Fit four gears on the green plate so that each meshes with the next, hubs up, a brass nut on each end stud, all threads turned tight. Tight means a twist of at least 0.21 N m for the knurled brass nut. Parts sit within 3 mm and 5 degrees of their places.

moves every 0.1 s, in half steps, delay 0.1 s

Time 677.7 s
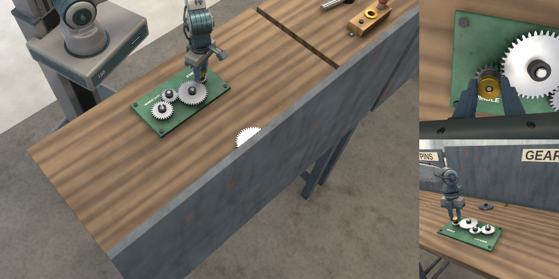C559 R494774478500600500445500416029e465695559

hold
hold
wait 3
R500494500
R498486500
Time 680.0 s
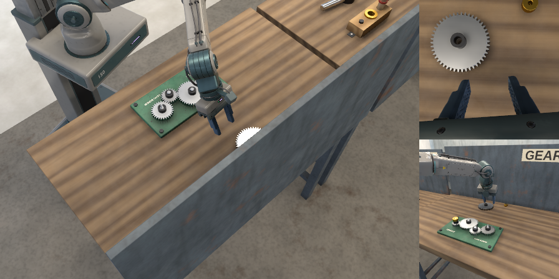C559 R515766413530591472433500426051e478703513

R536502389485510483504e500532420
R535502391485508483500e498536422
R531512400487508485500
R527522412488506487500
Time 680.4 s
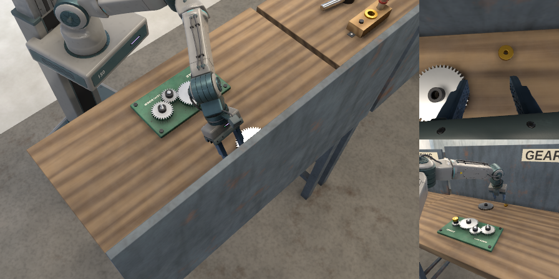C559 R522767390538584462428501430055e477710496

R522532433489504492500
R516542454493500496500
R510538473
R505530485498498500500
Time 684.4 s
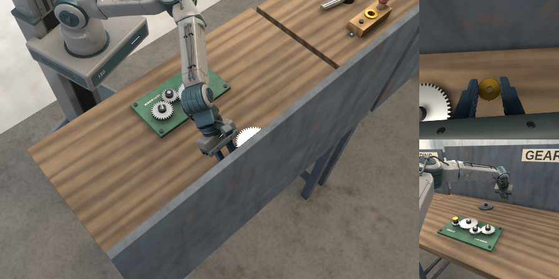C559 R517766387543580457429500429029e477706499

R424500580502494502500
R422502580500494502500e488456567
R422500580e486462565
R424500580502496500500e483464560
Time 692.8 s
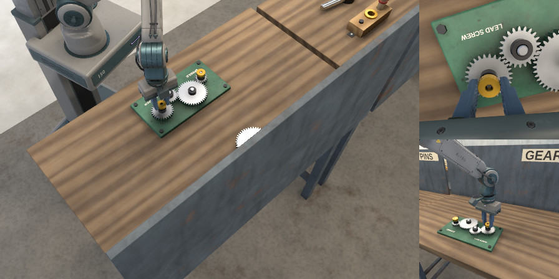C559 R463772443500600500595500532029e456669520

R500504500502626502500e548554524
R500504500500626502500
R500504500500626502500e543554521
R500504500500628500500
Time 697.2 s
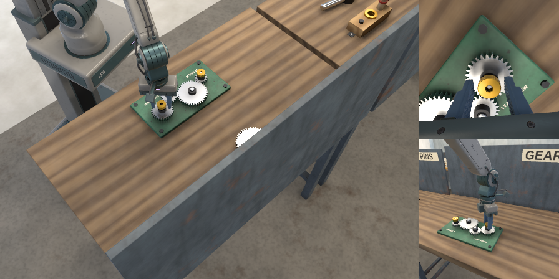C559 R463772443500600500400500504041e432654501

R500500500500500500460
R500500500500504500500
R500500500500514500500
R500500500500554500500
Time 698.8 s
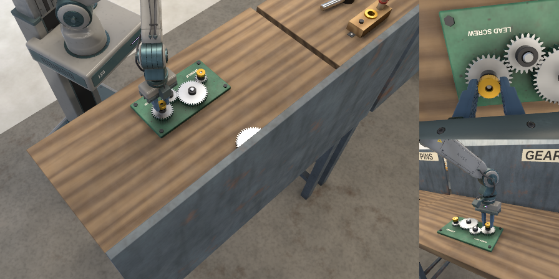C559 R463772443500600500588500548029e455668519

R500502500502624502500e547550528
R500502500500624500500
R498502500500626502500e544554524
R498502500502626502500
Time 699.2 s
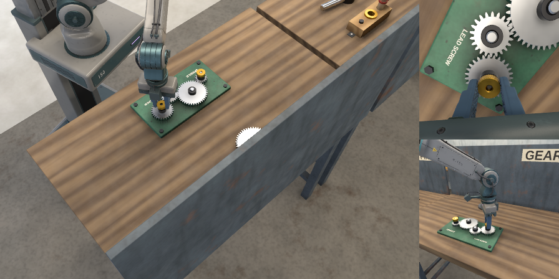C559 R463772443500600500592500461029e463678524

R498502500502624502500e539554516
R498502500502624502500
R498502500502626502500e534554513
R498502500502626502500
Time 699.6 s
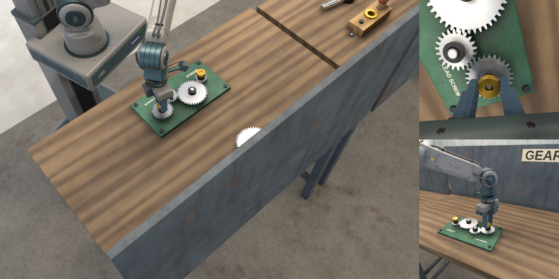C559 R463772443500600500528500404029e471688527

R498502500502626502500e527552510
R498502500502626502500
R498502500502626502500e523550505
R498502500502624502500
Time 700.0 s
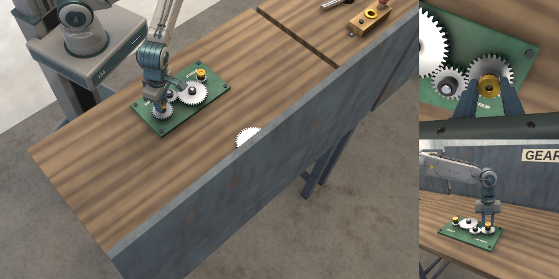C559 R463772443500600500451500413029e474696529

R498502500502616502511e518544502
R500502500500578500500
R500502500500526500500
R500500500500460500500
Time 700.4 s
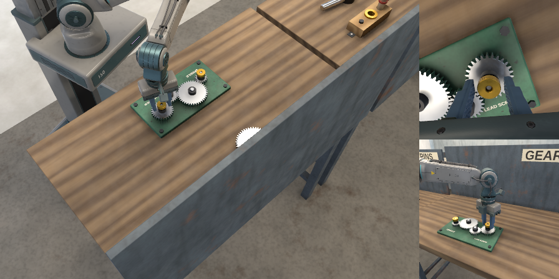C559 R463773443500600500408500461040e478704530

R498500500500406500500e488468498
R498500500500380500500
R500500500498374500500e482460496
R500500500500374498500
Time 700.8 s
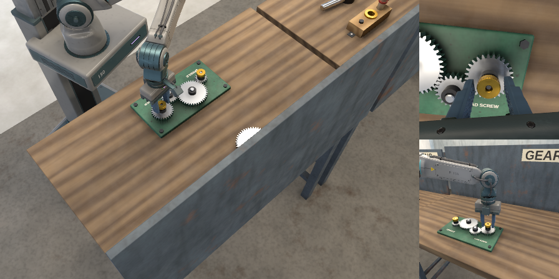C559 R463773443500600500460500408040e475696529

R500500500500374498500e477454491
R500500500500376498500
R500500500498376500500e473454490
R500498500498374500500
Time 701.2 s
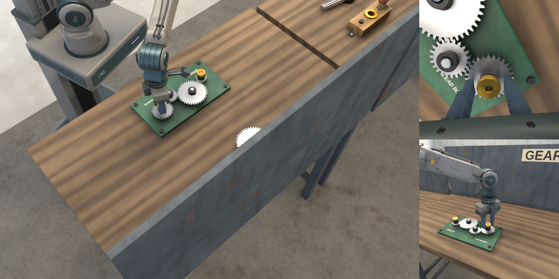C559 R463773443500600500536500407040e471689527

R500498502500374500500e468452485
R500500502500374498500
R500500500500376498500e463454480
R498500500500376500500
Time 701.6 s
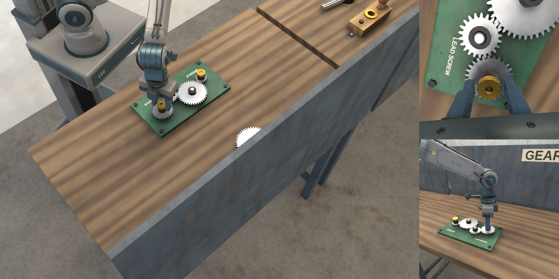C559 R463773443500600500595500470040e464678524

R500500498498374500500e462458478
R500498500498374498500
R498498500500376498500e457458471
R500498500500376500500
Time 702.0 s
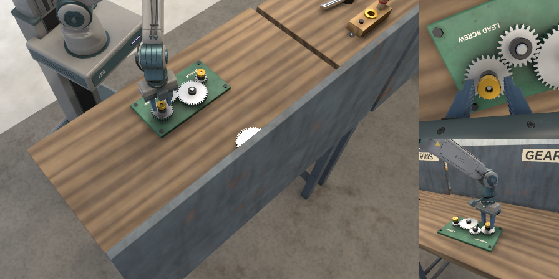C559 R462773443500600500576500565040e453667517

R502500500500374500500
R500500500498374500500e457468471
R498500498498376498500
R500500500500376500500e463476472
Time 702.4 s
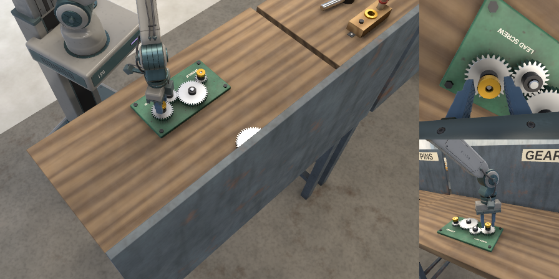C559 R463773443500600500497500600040e444660511

R500498500500376500500
R500498500500376500500e465482474
R500498500500384498500
R500500500500424498500
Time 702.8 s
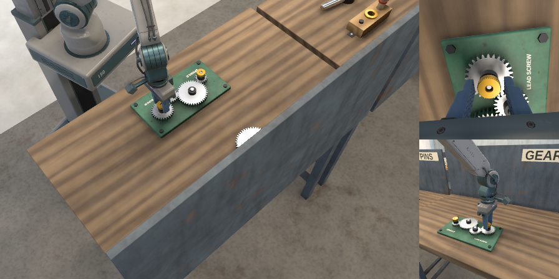C559 R463773443500600500428500569040e438657506

hold
R500500500498496500500
hold
hold
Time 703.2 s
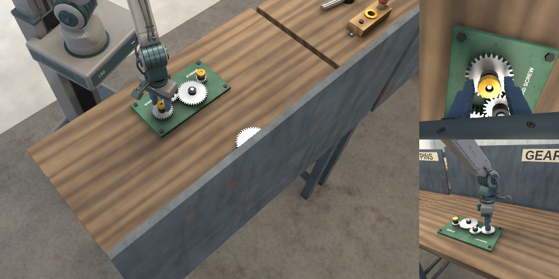C559 R463773443500600500414500551040e435655504

R498500500502502500460
R500500500502512500500
R500500500500554500500e519508514
R500500500500598502500
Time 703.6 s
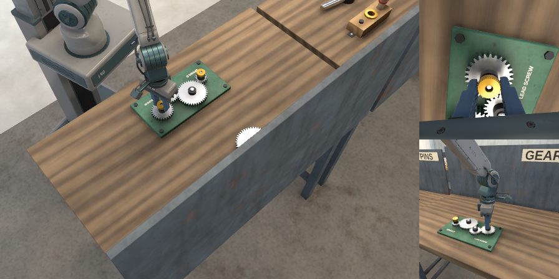C559 R463773443500600500418500557029e435655504

R500502500500620502500e539520531
R500502500500624500500
R500502500502626500500e542526531
R500502500502626500500
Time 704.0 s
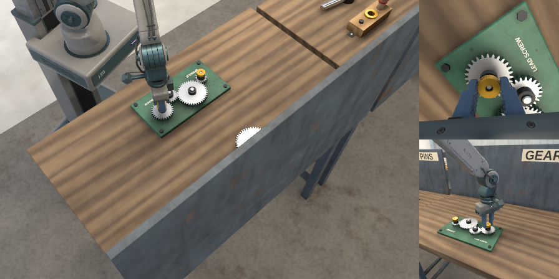C559 R463773443500600500499500600029e444660511

R500502500502624502500e548534533
R500502500502624502500
R500502500502626502500e549540531
R500502500500626500500
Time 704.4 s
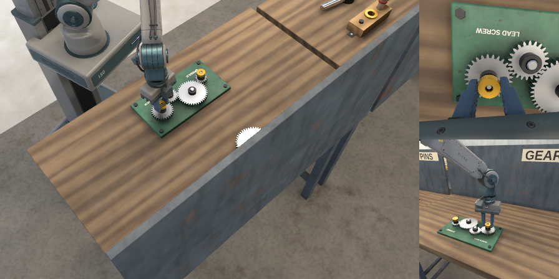C559 R463773443500600500578500563029e454667518

R500502500500626502500e547546528
R500502500502624502500e548552526
R500502500502624502500
R500502500500626502500e540552523
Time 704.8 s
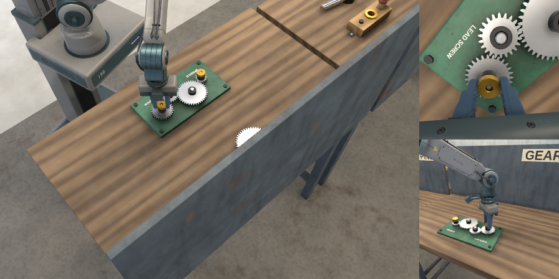C559 R463773443500600500600500490029e461674522

R498502500500626502500
R498502500500626502500e537554518
R498502500502624502500
R500502500502624502500e532554513
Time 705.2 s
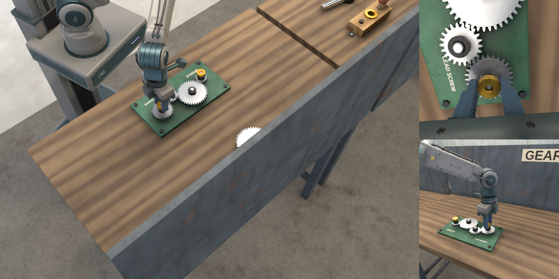C559 R463773443500600500545500411029e470687527

R500502500502626502500
R500502500502626502500e527552508
R500502500502626500500
R500502500500626500500e522548505
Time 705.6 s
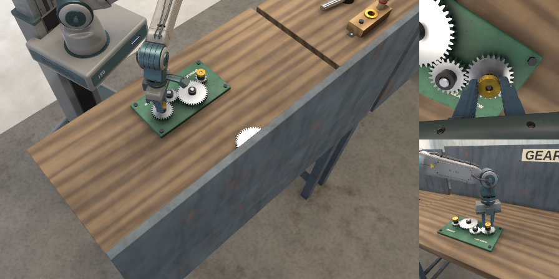C559 R463773443500600500468500405029e474694529

R500502500500624502500
R500502500502616502511e518546502
R500502500502578500500
R498502498500526500500
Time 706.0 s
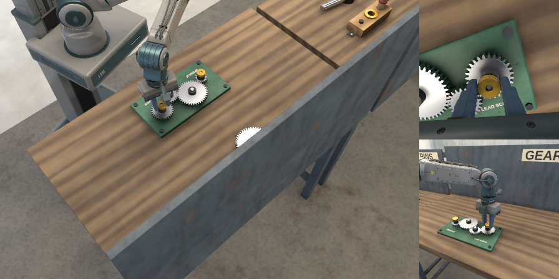C559 R463773443500600500407500464040e478705529

R498500500498460500500
R498500500500406500500e488468499
R500500500500380500500
R500500500500374500500e483458494
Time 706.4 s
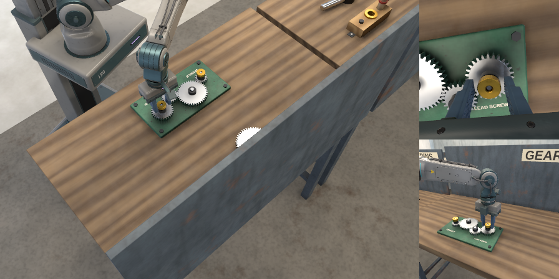C559 R463773443500600500429500430040e477702529

R500498500498374498500
R500500500498374498500e479456494
R498500500500376500500
R500500500500376500500e475456491
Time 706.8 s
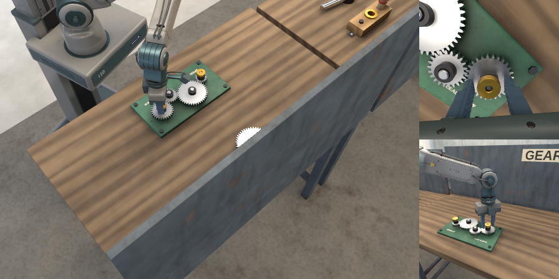C559 R463773443500600500522500402040e472690528

R500498500500374498500
R498500500500374498500e468452485
R500500500498374500500
R500500500498376500500e466454485
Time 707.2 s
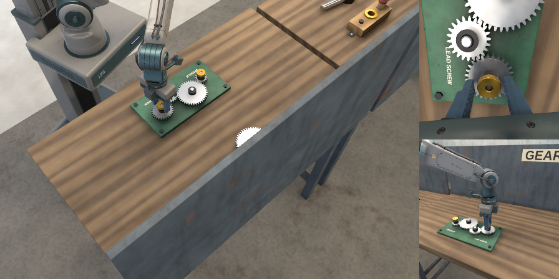C559 R463773443500600500590500456040e465680524

R500498500500376498500
R500500500500376498500e460454475
R500500500500374500500
R500500502498374500500e458458475
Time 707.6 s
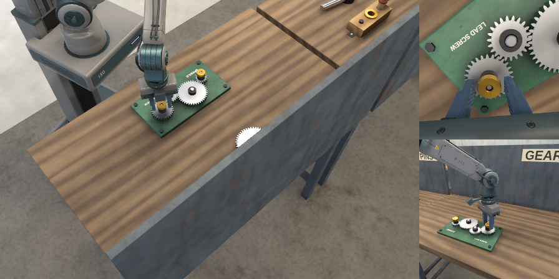C559 R463773443500600500595500532040e459672521

R500498500500374498500
R500498500500376498500e457464471
R500498498498376500500
R500500500498376500500
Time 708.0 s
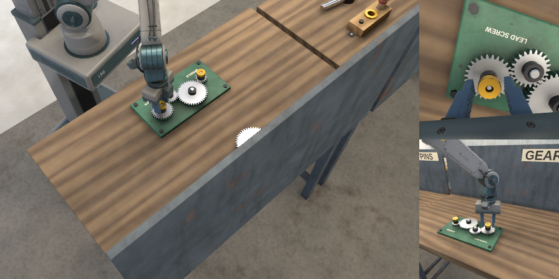C559 R463773443500600500534500594040e450664515

R500500500500376500500e460474469
R500500500500374500500
R500498500500374500500e465480474
R498498500500384498500
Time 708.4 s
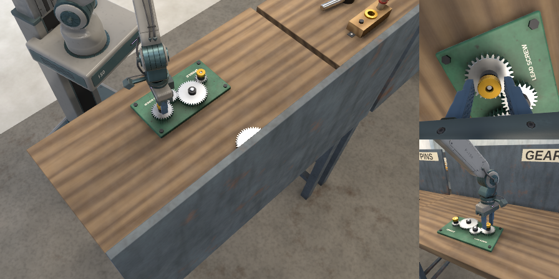C559 R463773443499600500438500579040e439657507

R500500500500426498500
R500500500500470500500
hold
hold
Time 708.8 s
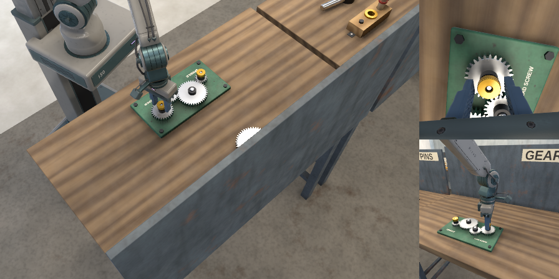C559 R463773443499600500416499554040e436656504

R500500500500504500460
R500500500500514500500
R502500500500554500500e517508516
R500500500500598500500
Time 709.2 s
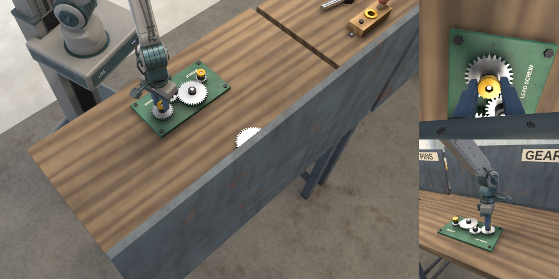C559 R463773443500600500425500567029e438657506

R500502500500620500500e539518531
R500502500500624500500
R500502500500624502500e544526532
R500502500502626502500
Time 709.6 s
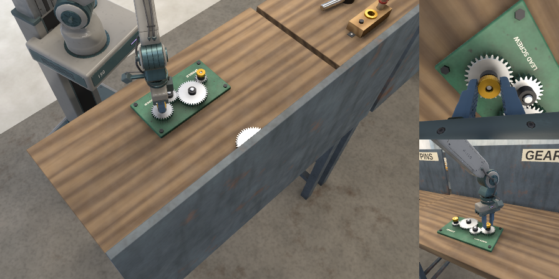C559 R463773443500600500503500600029e445661512

R500502500502626502500e548536533
R500502500500626500500
R500502500500626500500e548542533
R500502500500624502500
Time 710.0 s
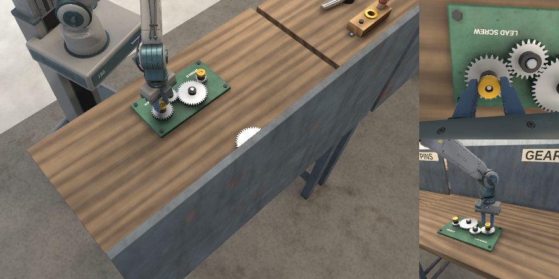C559 R463773443500600500573500568029e452666517

R500502500502624502500e547548528
R500502500502626502500
R500502500502626502500e542552523
R500502500500624502500
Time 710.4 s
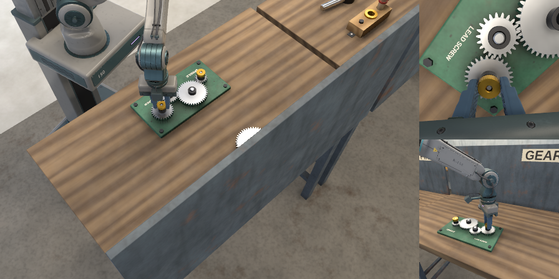C559 R463773443500600500599500486029e461675522

R500502500500624502500e539554520
R500502500502626502500
R498502500502626502500e534554513
R498502500502626502500
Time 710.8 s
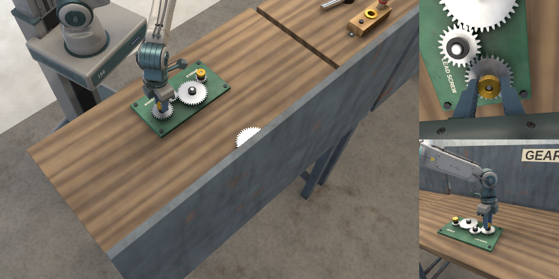C559 R463773443500600500541500409029e470688527

R498502500502626502500e527550510
R500502500502624502500
R500502500502624502500e523550507
R500502500500626500500
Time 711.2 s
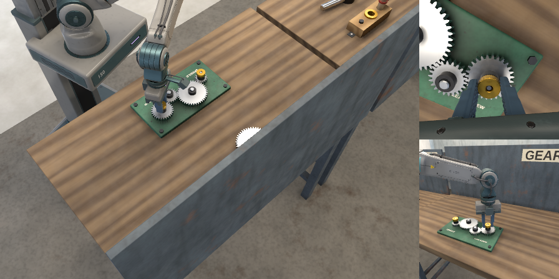C559 R463773443500600500455500411029e475698529

R500502500500626500500e520546504
R500502500502618500511
R500502500502578500500
R498502500500526502500
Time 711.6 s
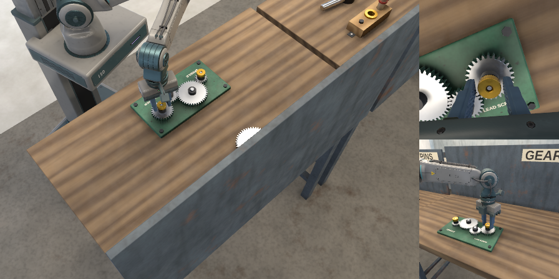C559 R463773443500600500407500464040e478704529

R498500500500458500500e498494502
R500500500500406500500
R500500500500380500500e484460497
R498498500498374500500e482458496
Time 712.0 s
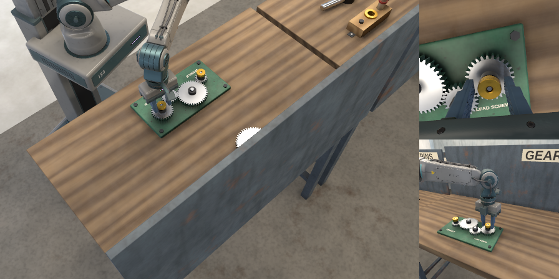C559 R463774443500600500434500425040e477701529

R498500500498374498500
R500500500500374498500e479454494
R500500500500376498500
R500500500500376500500e475454491
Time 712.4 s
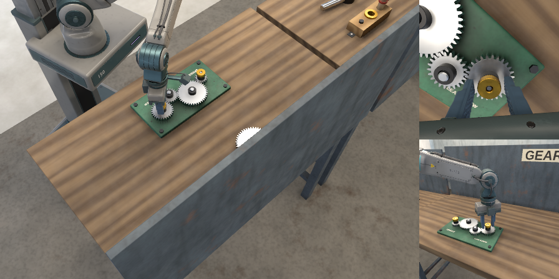C559 R463774443500600500518500402040e472691528

R500498500498374500500
R500498500498374498500e470454488
R500500500500376498500
R500500500500376500500e467454481
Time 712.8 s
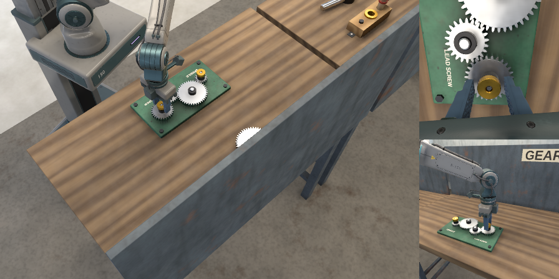C559 R463773443500600500582500443040e467683526

R500498500498374500500
R498500500498374500500e462454478
R498500500500374500500
R500500500500376500500e461460473
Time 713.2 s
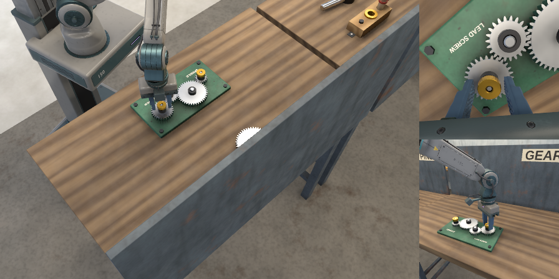C559 R463774443500600500596500529040e460673521

R500498500500376498500
R500500500500376498500e457464471
R500498500500374500500
R500500500498374500500e459470471
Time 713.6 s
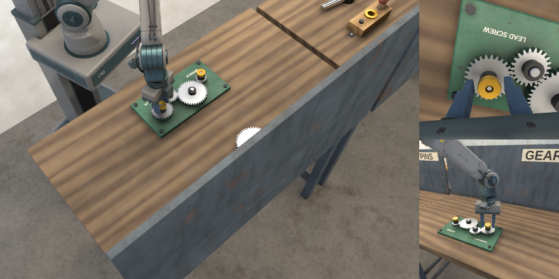C559 R463774443500600500538500593040e451665515

R500498500498376498500
R500500500500376500500e461476469
R500498500500376500500
R500500500500382500500e468484475
